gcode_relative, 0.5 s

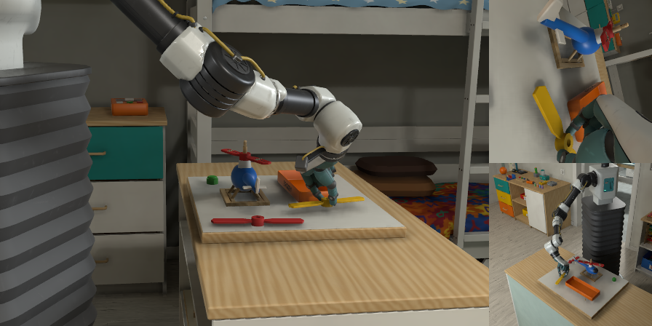R 436 -523 54, 40 -25 -88, 53 85 0, 10, tips 15 30 124, 15 65 125, 7 45 62, -10 43 56, -22 42 51. Base. Camera -952 -856 419, 92 35 -20, 36 -93 2

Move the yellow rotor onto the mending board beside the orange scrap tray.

G91 G1 X0.3 Y1.1 Z-12.7 A0.0 B0.0 C0.0 S0.0
